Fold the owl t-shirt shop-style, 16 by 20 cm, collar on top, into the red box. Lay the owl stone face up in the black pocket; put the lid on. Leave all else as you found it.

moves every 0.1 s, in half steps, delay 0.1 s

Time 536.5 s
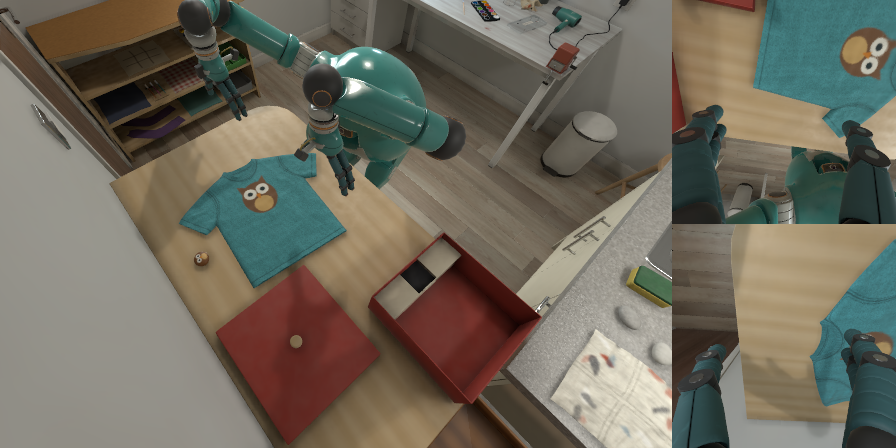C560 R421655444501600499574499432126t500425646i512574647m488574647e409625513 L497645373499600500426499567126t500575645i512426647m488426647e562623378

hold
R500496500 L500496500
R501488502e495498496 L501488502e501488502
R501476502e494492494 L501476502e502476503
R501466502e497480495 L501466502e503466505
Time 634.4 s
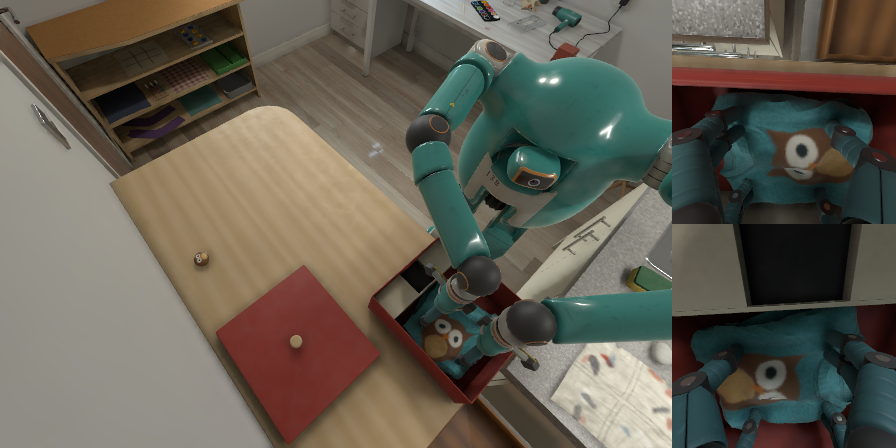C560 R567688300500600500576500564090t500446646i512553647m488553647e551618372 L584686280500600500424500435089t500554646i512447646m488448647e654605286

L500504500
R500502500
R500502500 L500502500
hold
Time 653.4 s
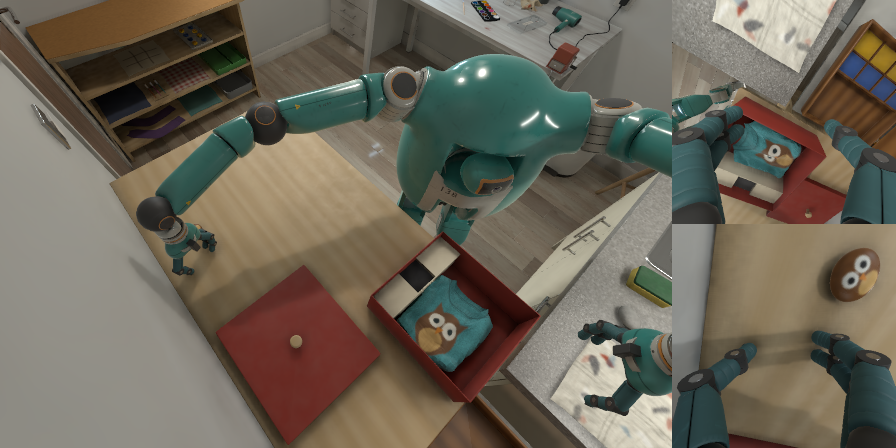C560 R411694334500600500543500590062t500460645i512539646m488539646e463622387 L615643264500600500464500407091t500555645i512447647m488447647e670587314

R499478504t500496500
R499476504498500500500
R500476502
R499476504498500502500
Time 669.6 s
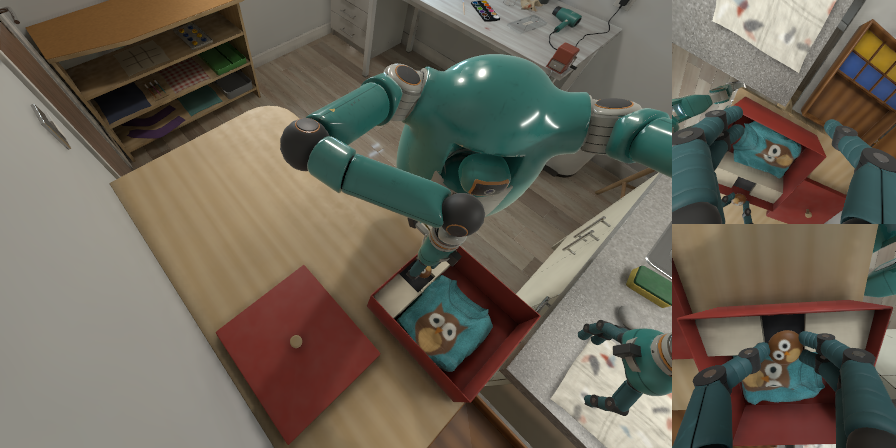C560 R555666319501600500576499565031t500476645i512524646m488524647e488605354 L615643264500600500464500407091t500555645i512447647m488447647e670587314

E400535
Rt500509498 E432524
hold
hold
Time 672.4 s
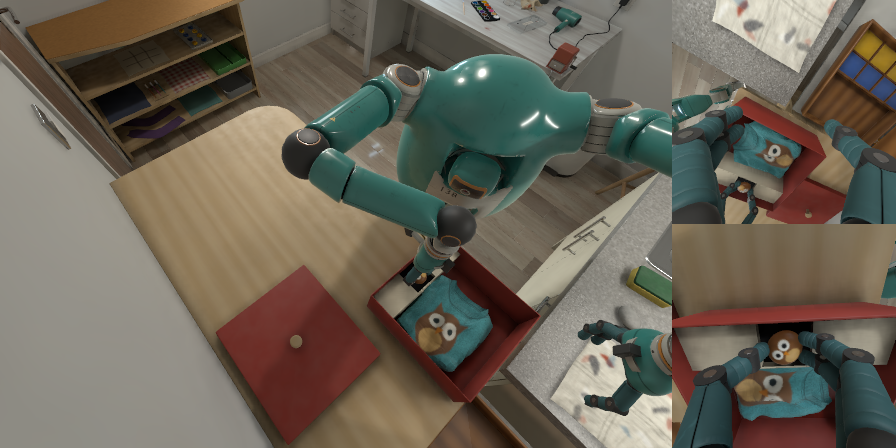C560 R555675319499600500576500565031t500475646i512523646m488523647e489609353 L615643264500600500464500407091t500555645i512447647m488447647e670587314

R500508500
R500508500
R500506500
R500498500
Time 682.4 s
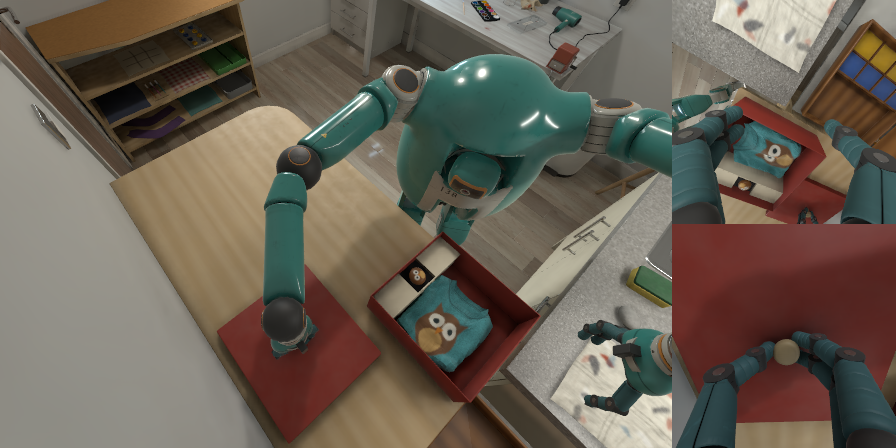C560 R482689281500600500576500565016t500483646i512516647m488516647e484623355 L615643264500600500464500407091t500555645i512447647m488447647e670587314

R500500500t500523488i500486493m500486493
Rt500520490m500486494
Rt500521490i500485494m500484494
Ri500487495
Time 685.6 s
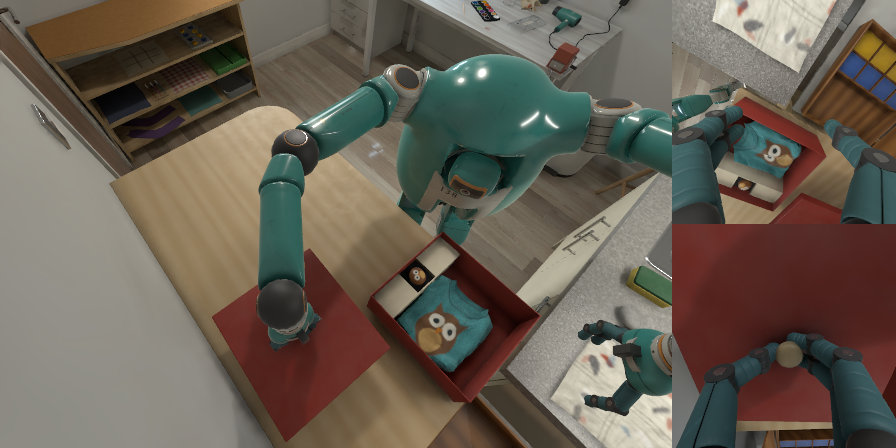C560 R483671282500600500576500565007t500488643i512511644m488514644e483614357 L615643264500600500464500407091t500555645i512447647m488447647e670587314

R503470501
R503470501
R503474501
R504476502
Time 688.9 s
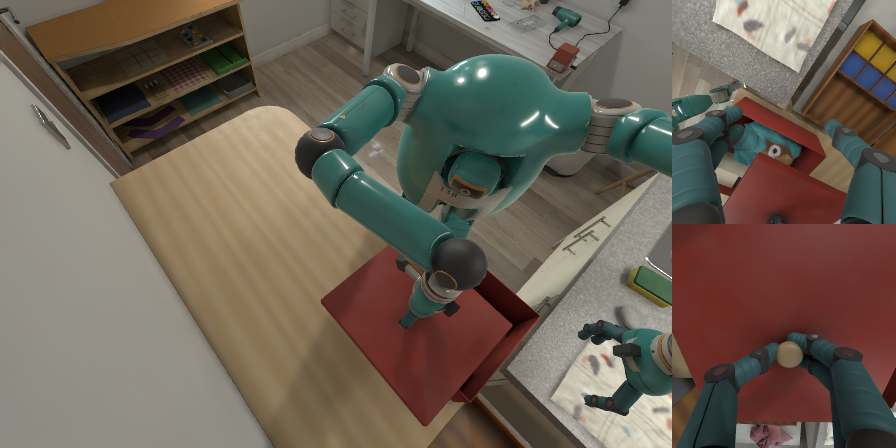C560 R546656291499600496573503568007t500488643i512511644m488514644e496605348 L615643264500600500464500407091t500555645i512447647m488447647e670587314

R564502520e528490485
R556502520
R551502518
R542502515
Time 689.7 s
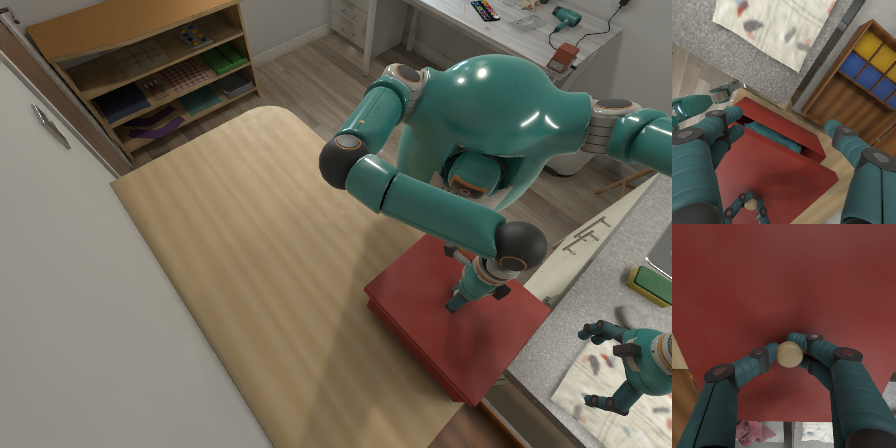C560 R568657298499600496573503568007t500488643i512511644m488514644e507603342 L615643264500600500464500407091t500555645i512447647m488447647e670587314

R511508503
R508510502
R507510503
R504510502
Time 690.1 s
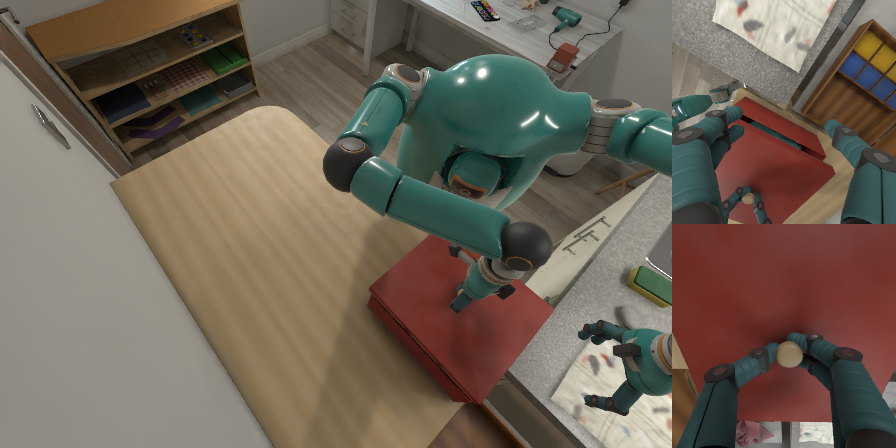C560 R571659299499600496573503568007t500488643i512511644m488514644e508604341 L615643264500600500464500407091t500555645i512447647m488447647e670587314

R503508501t500517492i500486494m500483494
hold
R500502500
hold
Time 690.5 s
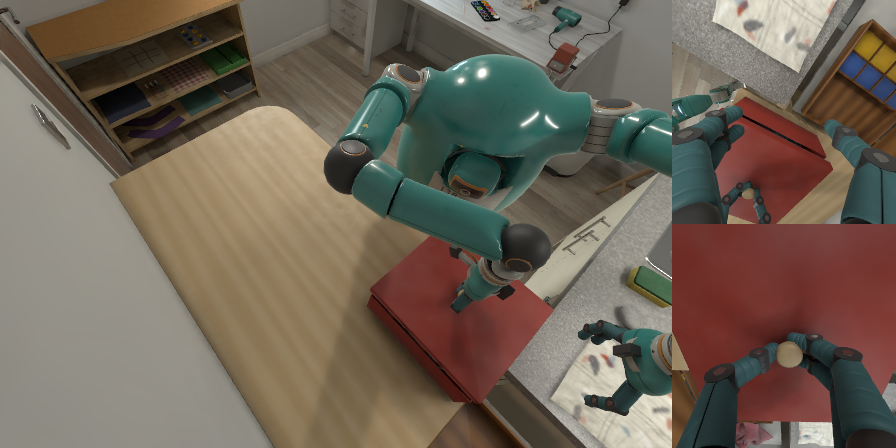C560 R572661299499600496573503568007t500488643i512511644m488514644e509605341 L615643264500600500464500407091t500555645i512447647m488447647e670587314

hold
R499500498
R498502497499500498500
R498504497
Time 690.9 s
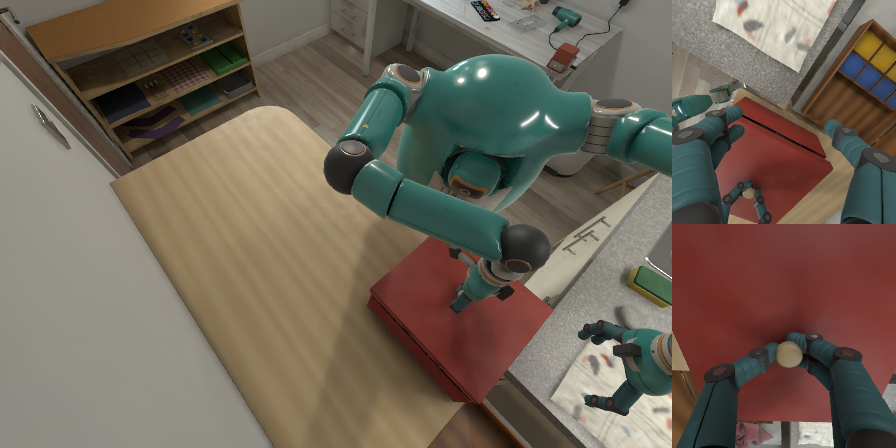C560 R572661299499600496573503568007t500488643i512511644m488514644e509605341 L615643264500600500464500407091t500555645i512447647m488447647e670587314

R498504497
R498506497
R501508497499500498500
R502506499
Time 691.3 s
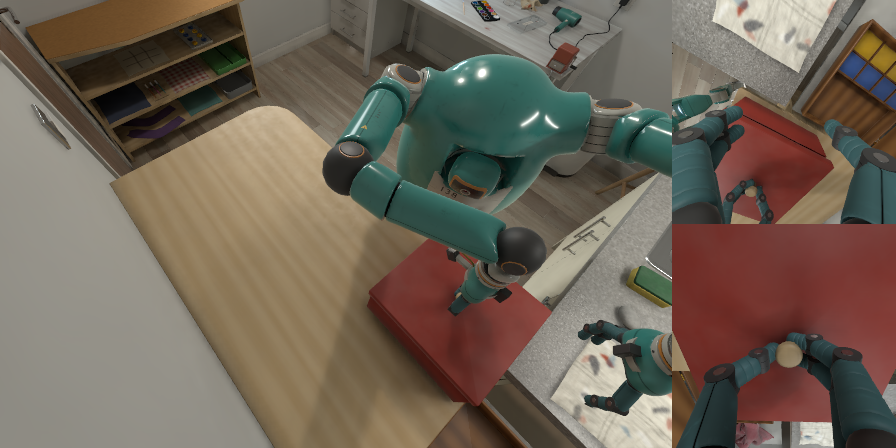C560 R571662298500600496573503568007t500488643i512511644m488514644e508606341 L615643264500600500464500407091t500555645i512447647m488447647e670587314

R500506500
R498506501
hold
R500502500
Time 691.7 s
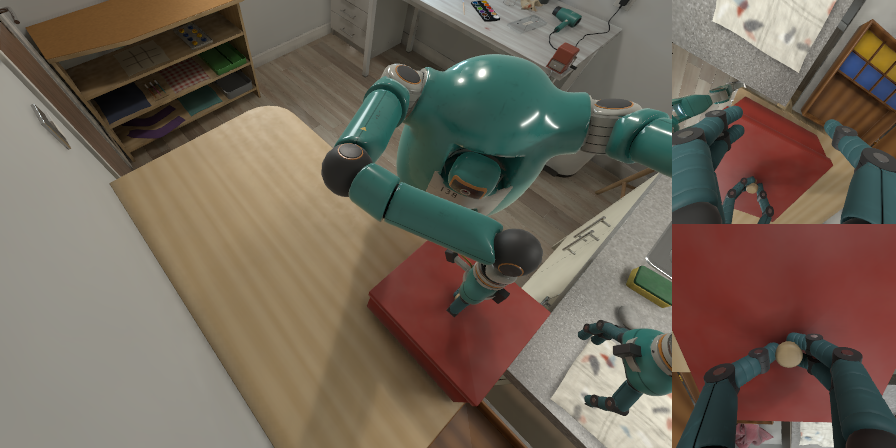C560 R571664298501600496573503568007t500488643i512511644m488514644e508607341 L615643264500600500464500407091t500555645i512447647m488447647e670587314

hold
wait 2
R500500500
R500502500
R500506500
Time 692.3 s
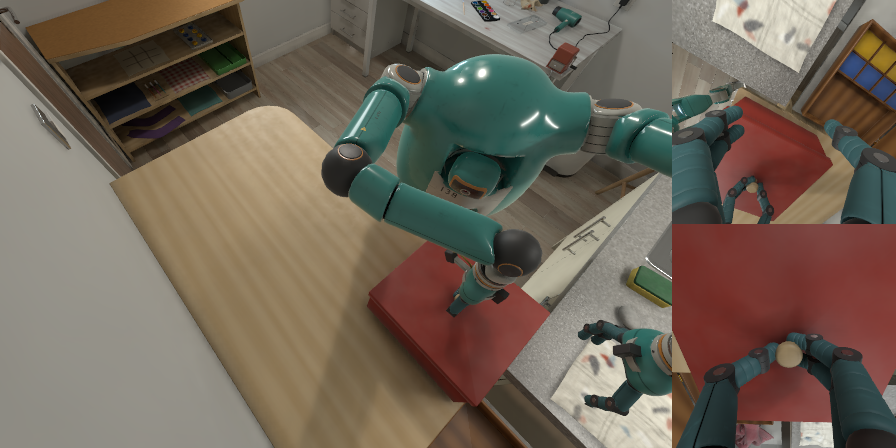C560 R571664298501600495573503568007t500488643i512511644m488514644e507607341 L615643264500600500464500407091t500555645i512447647m488447647e670587314

R500506500
R500506500502500499500
R500506500
R500506500
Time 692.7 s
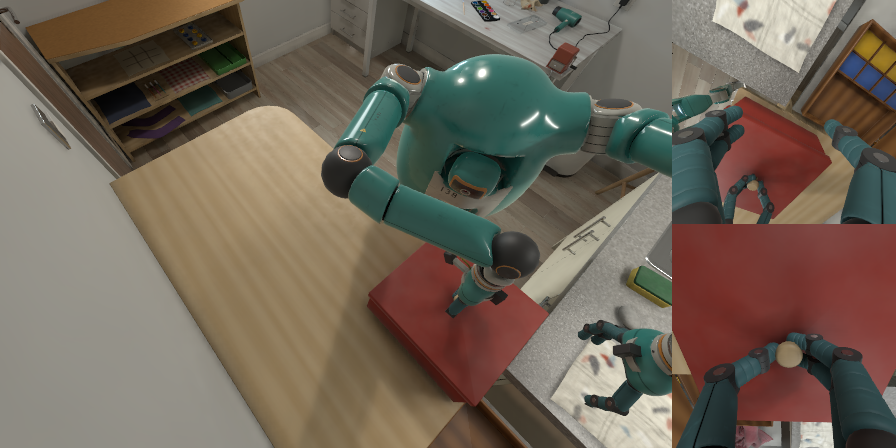C560 R571666298501600496573502568007t500488643i512511644m488514644e507608341 L615643264500600500464500407091t500555645i512447647m488447647e670587314

R500506500
R500506500
R500506500
R500506500
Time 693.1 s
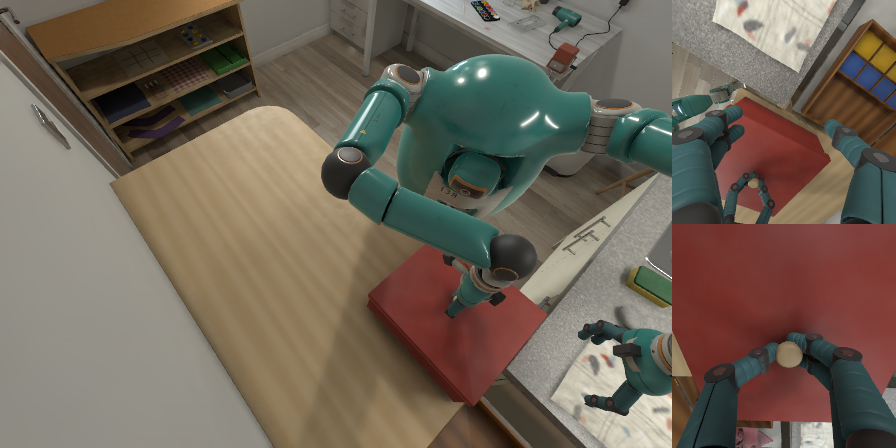C560 R571667298501600496573502568007t500488643i512511644m488514644e507609341 L615643264500600500464500407091t500555645i512447647m488447647e670587314

R500506500
R500506500
R500506500
R500506500
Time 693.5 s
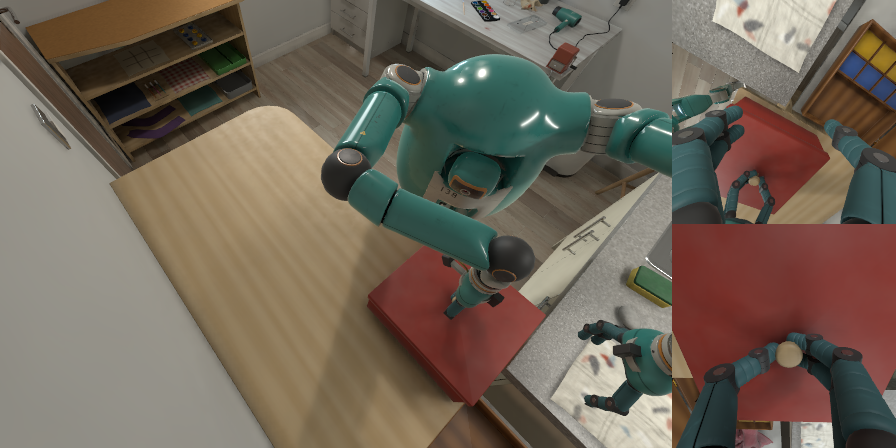C560 R571669298501600496573502568007t500488643i512511644m488514644e507609341 L615643264500600500464500407091t500555645i512447647m488447647e670587314

R500506500
R500506500
R500500500
hold
hold
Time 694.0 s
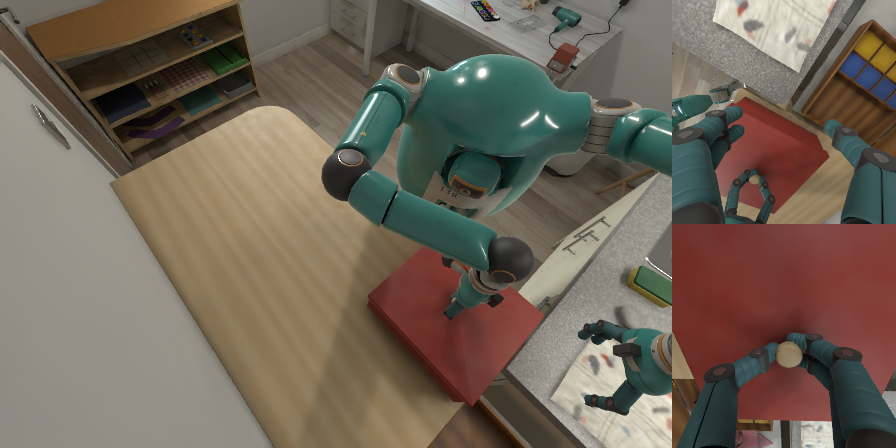C560 R571669298501600496573502568007t500488643i512511644m488514644e508610341 L615643264500600500464500407091t500555645i512447647m488447647e670587314

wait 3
R500500500500500500500
R500504500
R500506500
R500508500
R500510500
hold
hold
R500510500
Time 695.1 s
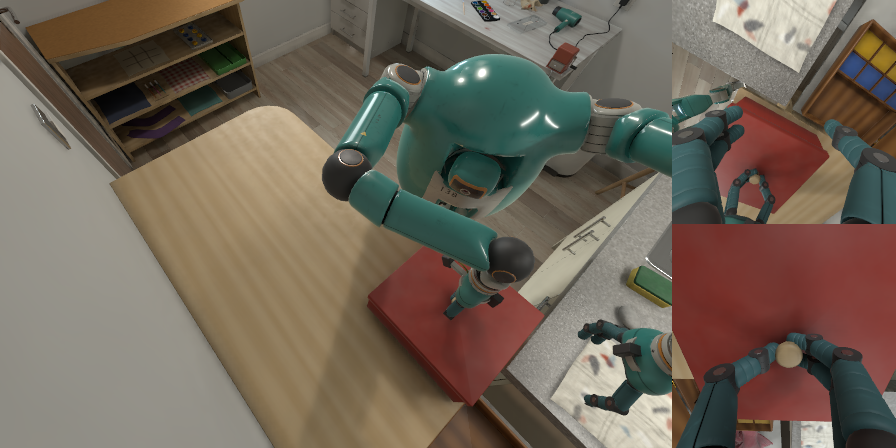C560 R571669298501600496573502568007t500488643i512511644m488513644e508610341 L615643264500600500464500407091t500555645i512447647m488447647e670587314

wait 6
R499500498
hold
hold
hold
hold
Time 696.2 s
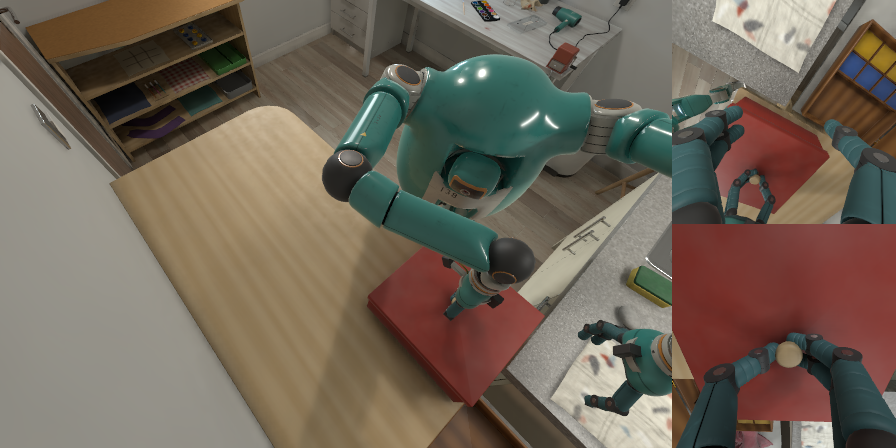C560 R571669298501600496573502568007t500488643i512511644m488513644e508610340 L615643264500600500464500407091t500555645i512447647m488447647e670587314

R500500500
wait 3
Rt500512495i500490496m500488496
R500506500t500504499i500497499m500496499
R501508502t500499500i500501500m500501500
R501510502t500498500i500502500m500502500
Rt500496500i500504500m500504500
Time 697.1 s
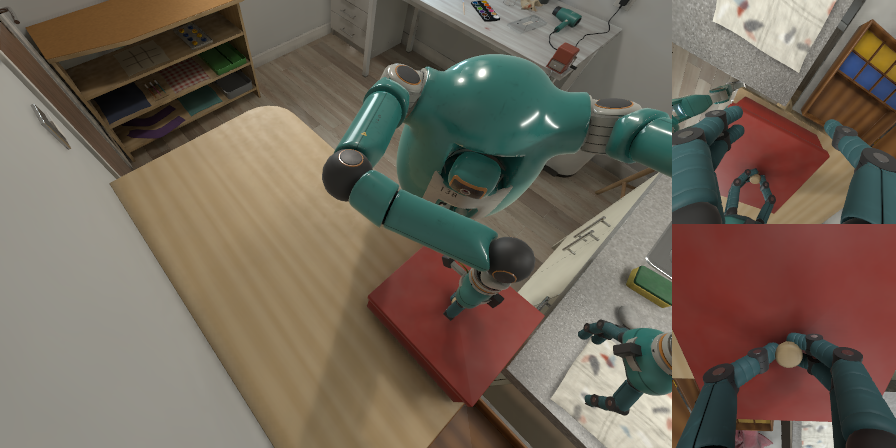C560 R571669298500600496573503568008t500487643i512511644m488514644e508610341 L615642264500600500464500407091t500555645i512447647m488447647e670587314

Rt500494501i500506501m500506501
Rt500481503i500519503m500519503
Rt500468502i500533503m500530503
Rt500460501i500538503m500537503
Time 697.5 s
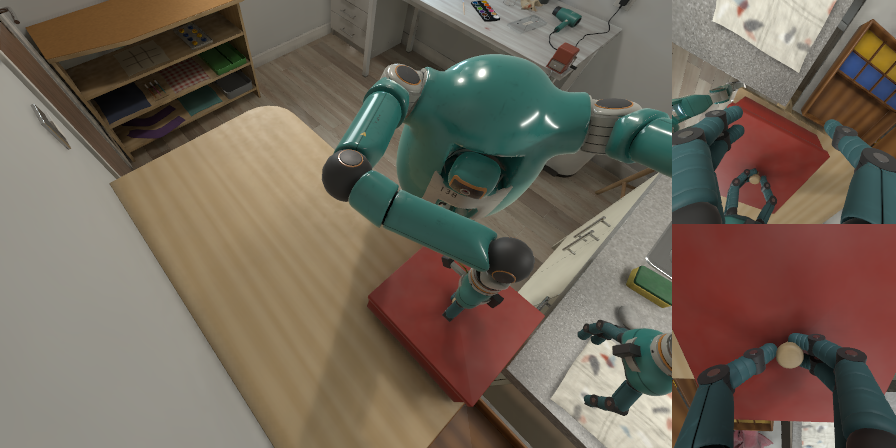C560 R571669298501600496573503568020t500480643i512515643m488518644e508610341 L615643264500600500464500407091t500555645i512447647m488447647e670588314

Ri500540500m500539500
Rt500493500i500535498m500533498
Rt500505501i500527498m500526497
Rt500508501
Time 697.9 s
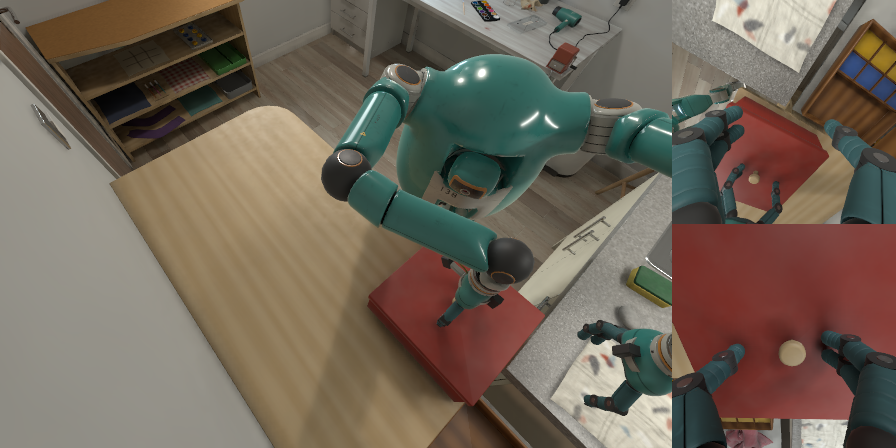C560 R571669298502600497573501568087t500449644i512552644m488555645e507610341 L615643264500600500464500407091t500555645i512447647m488447647e670588314

Ri500510500m500506499
Ri500506501m500485503
Ri500502502m500479503
Rt500498501i500498503m500491503
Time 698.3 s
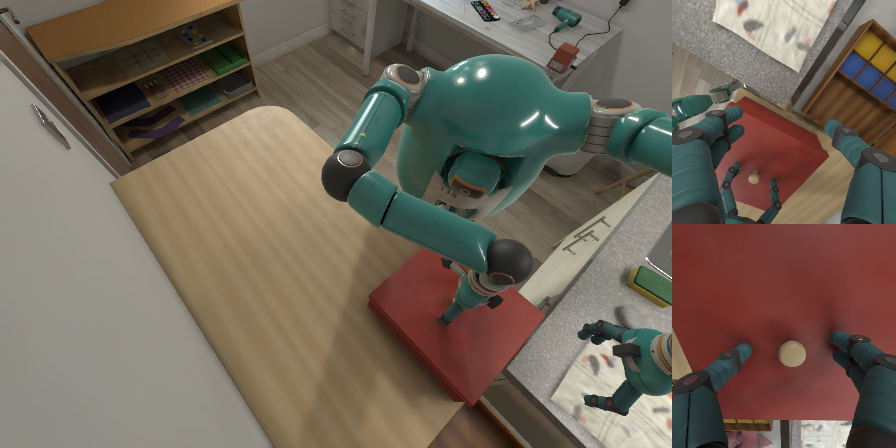C560 R571669298502600497573500568086t500455645i512557644m488559645e507610341 L615643264500600500464500407091t500555645i512447647m488447647e670587314

Rt500509500i500484502m500487502
Rt500521498i500475501m500481502
Rt500524496i500472500m500479501
R493512497t500518496i500474499m500480500
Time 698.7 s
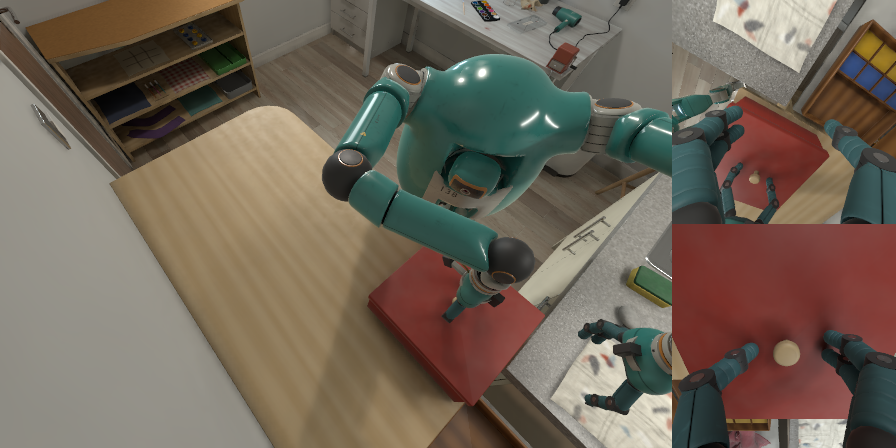C560 R572669299503600498573500569071t500463645i512551646m488551646e508610341 L615643265500600500464500407091t500555645i512447647m488447647e670587314

Rt500484502i500501501m500496500
Rt500479503i500511501
Rm500497500
Ri500513501m500494500
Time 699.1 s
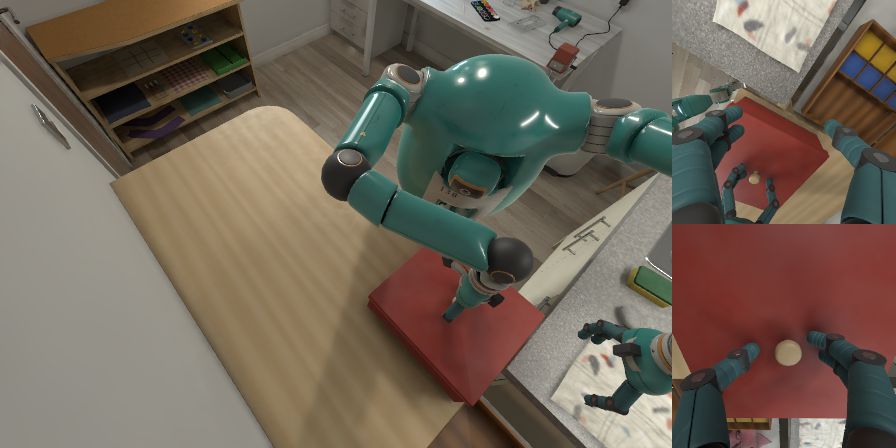C560 R572669298503600497573500568063t500460646i512534646m488548647e507610341 L615643264500600500464500407091t500555645i512447647m488447647e670588314

Ri500513501m500492500
Ri500514501m500492500
Ri500515501m500492500
Ri500515501
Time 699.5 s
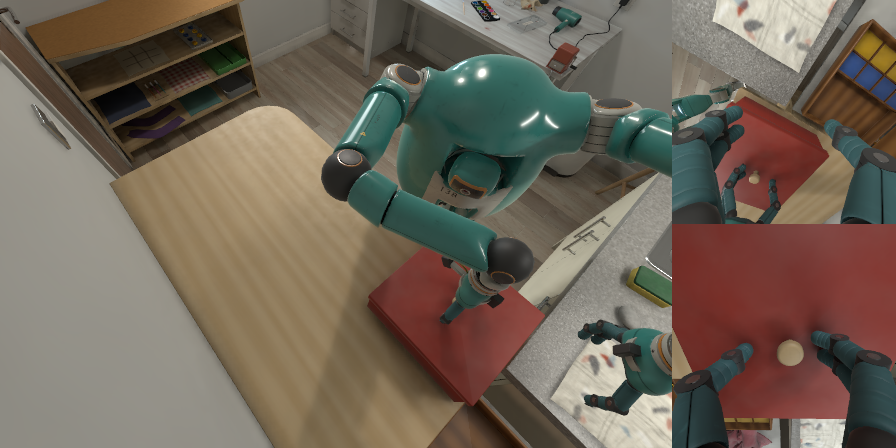C560 R571669298502600497573501568068t500456645i512538646m488545646e507610341 L615643264500600500464500407091t500555645i512447647m488447647e670587314

Ri500515501m500494500
Ri500515501
Ri500515501
Ri500515501m500498501
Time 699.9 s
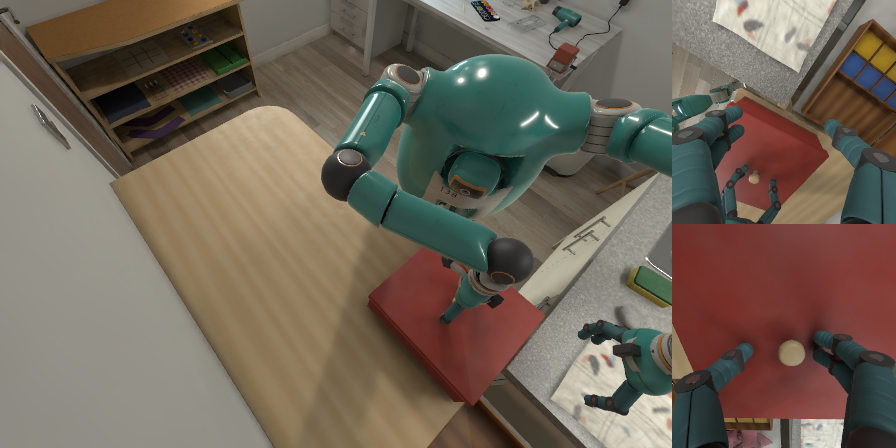C560 R571669298502600497573501568067t500456645i512541646m488540646e507610341 L615643264500600500464500407091t500555645i512447647m488447647e670587314

Ri500516501m500499501
Rm500500501
Rm500501501
Rm500502500
hold
Rm500503500
Rm500504500
hold
Ri500512501m500504500
hold
Ri500511501
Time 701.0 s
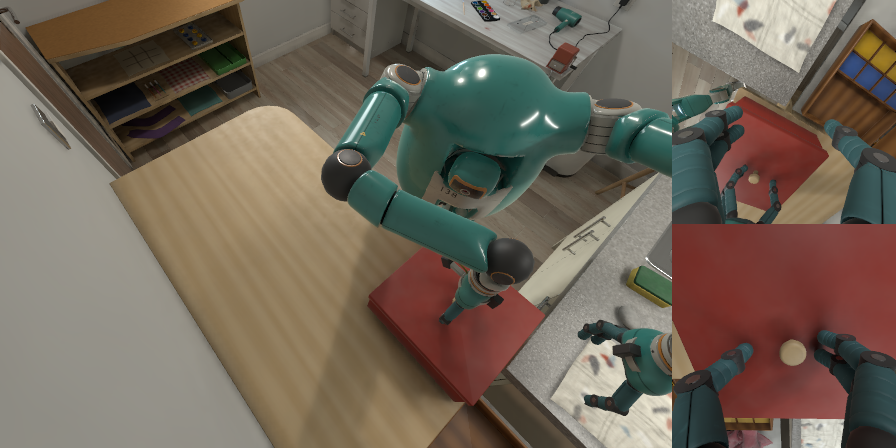C560 R571669298502600497573501568070t500456645i512544646m488543647e507610341 L615643264500600500464500407091t500555645i512447647m488447647e670587314

Rm500501500
R502512503m500499500
R503500505i500511501
R503486505
R502472503i500506500
R502462503497500502500i500494499
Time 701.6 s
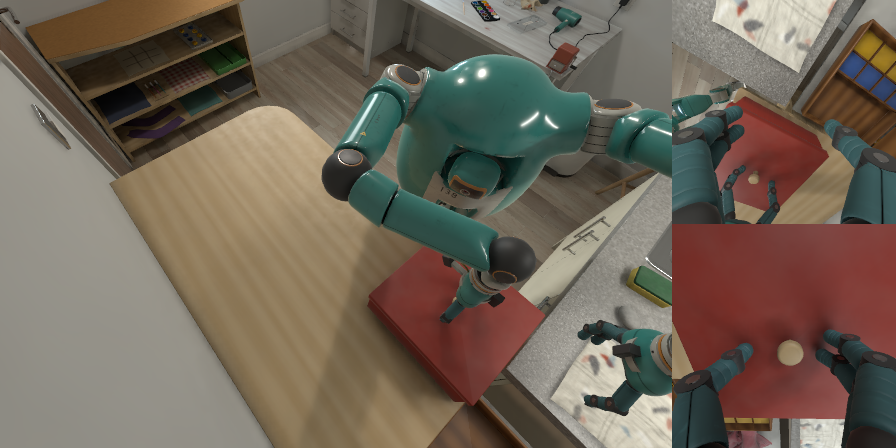C560 R571668298501600497573501568075t500456645i512553648m488544647e508609341 L615643264500600500464500407091t500555645i512447647m488447647e670588314

R502462503i500490499
R501464506501502502500i500490499
R496464512
R489464521503502501500
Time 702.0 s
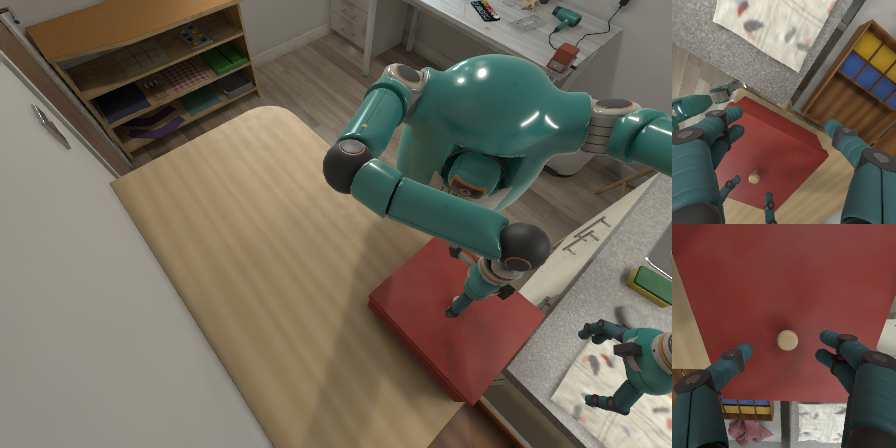C560 R572659299500600496573503568071t500456645i512546647m488543647e508604341 L615642264500600500464500407091t500555645i512447647m488447647e670587314

R481466530503504501500
R474468534503504501500
R473470537504504500500
R473472537
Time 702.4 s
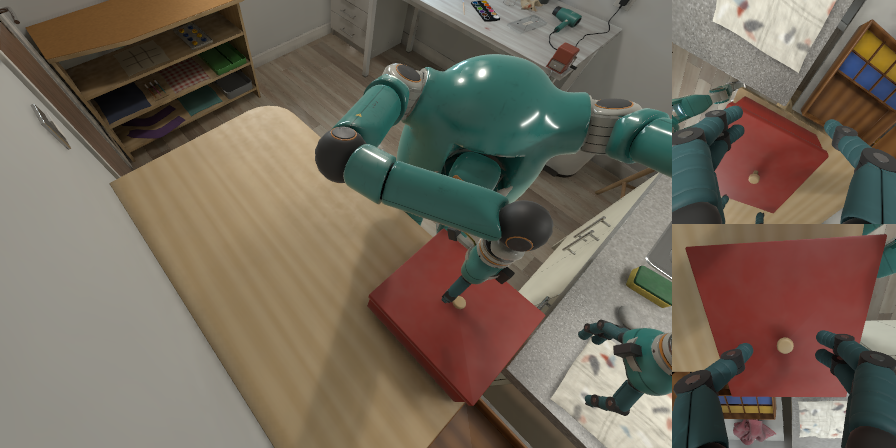C560 R568651305499600497575502566070t500456645i512543646m488543647e504600345 L615642264500600500464500407091t500555645i512447647m488447647e670587314

R475474536503502501500
R476478533
R475482532
R475484532
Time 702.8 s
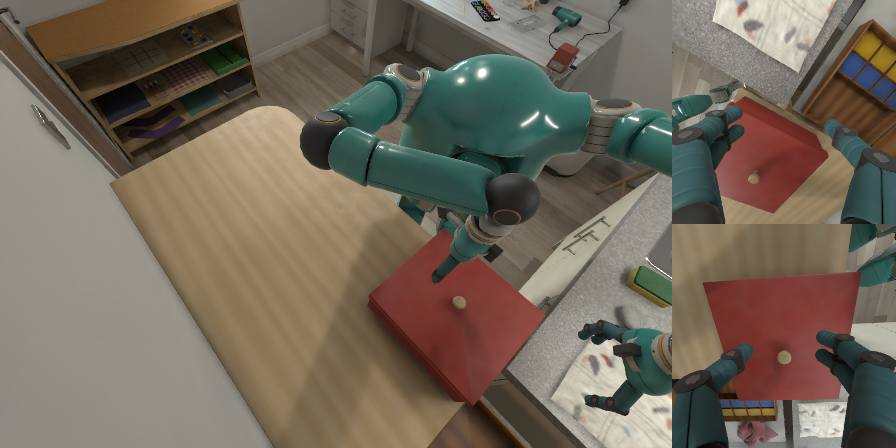C560 R562645313499600499576501565070t500456645i512543646m488543647e498597350 L615642264500600500464500407091t500555645i512447647m488447647e670587314

R476486531
R479488527
R480490524
R482492520
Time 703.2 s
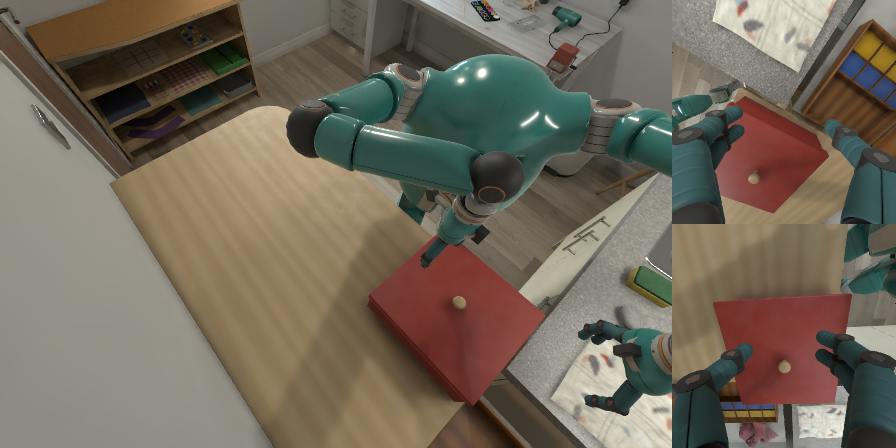C560 R557642320499600499576501565070t500456645i512543646m488543647e492595355 L615642264500600500464500407091t500555645i512447647m488447647e670587314

R491498512
R498500504
hold
hold
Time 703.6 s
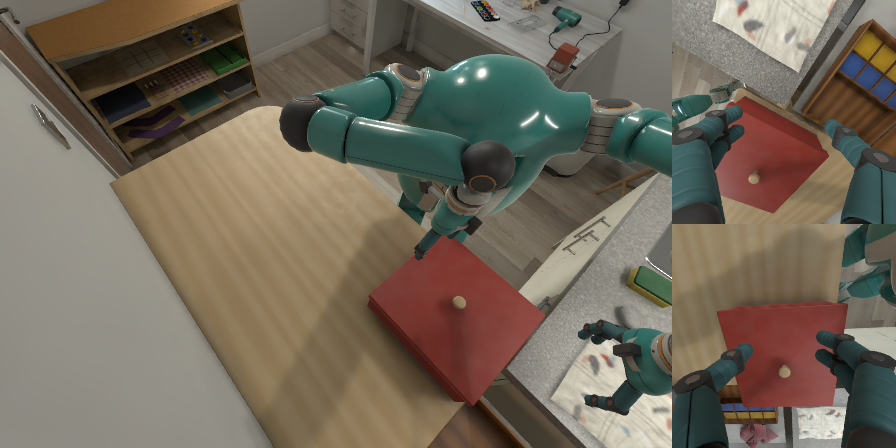C560 R555641323499600499576501565070t500456645i512543646m488543647e489595357 L615642264500600500464500407091t500555645i512447647m488447647e670587314

hold
hold
hold
hold
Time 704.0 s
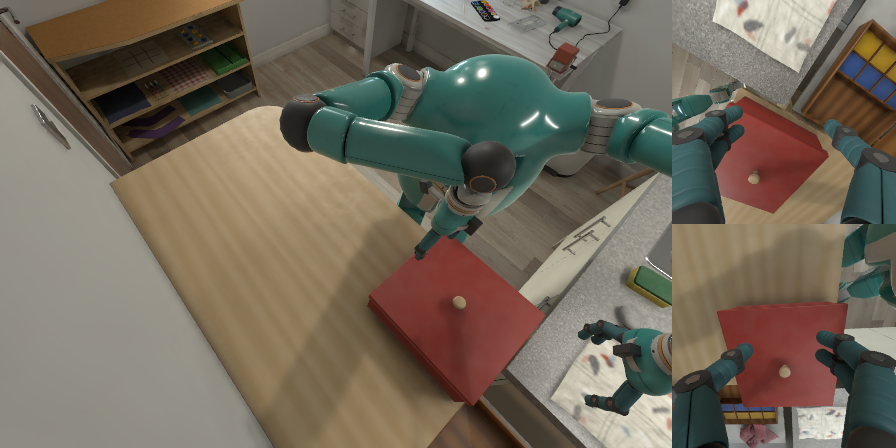C560 R555641323499600499576501565070t500456645i512543646m488543647e489595357 L615642264500600500464500407091t500555645i512447647m488447647e670587314

hold
hold
hold
hold
